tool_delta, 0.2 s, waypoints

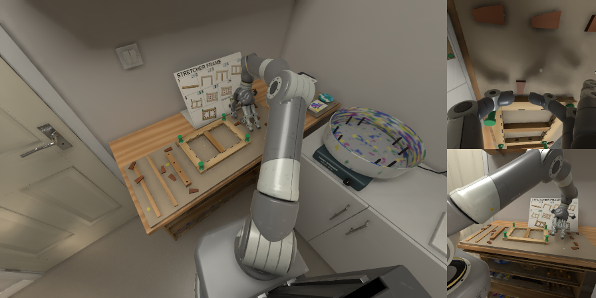R 83 642 727, -15 96 -24, 63 -9 -77, 24, tips 0 -25 158, 30 119 162, 0 23 160, -30 122 159. Camera 690, 0 78 63, 100 0 0

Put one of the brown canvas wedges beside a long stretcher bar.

R501499504500501500501t500500500i500505496m500500500r500503498
